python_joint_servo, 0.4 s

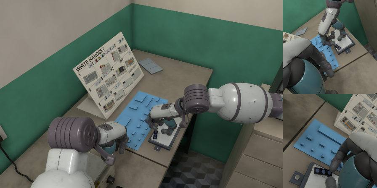R joints 17 65 1 123 45 -66 35, 591 -440 35, 1 0 -100, 100 -4 1, 5, tips 24 40 133, 26 77 136, 9 54 92. L joints 81 11 -52 98 70 -85 -20, 642 -190 154, 0 0 -100, -2 100 0, 30, tips 21 -33 153, 30 -83 155, 6 -83 154. Torso joints 464. Base. Camera 368 145 786, 35 -66 -66, -88 -47 0
right.servo_j([0.298, 1.132, 0.019, 2.151, 0.777, -1.153, 0.611])
right.gripper.move(0.005)
right.move_thumb(0.024, 0.040, 0.133)
right.move_index(0.026, 0.077, 0.136)
right.move_middle(0.009, 0.054, 0.092)
left.servo_j([1.418, 0.190, -0.910, 1.702, 1.219, -1.484, -0.341])
left.gripper.move(0.030)
left.move_thumb(0.021, -0.033, 0.153)
left.move_index(0.030, -0.083, 0.155)
left.move_middle(0.006, -0.083, 0.154)
torso.move(0.464)
base.move(0.000, 0.000, 0.000)

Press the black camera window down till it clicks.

right.servo_j([0.250, 1.169, 0.035, 2.117, 0.898, -0.985, 0.399])
left.servo_j([1.417, 0.190, -0.910, 1.702, 1.220, -1.483, -0.342])
left.move_index(0.030, -0.083, 0.154)
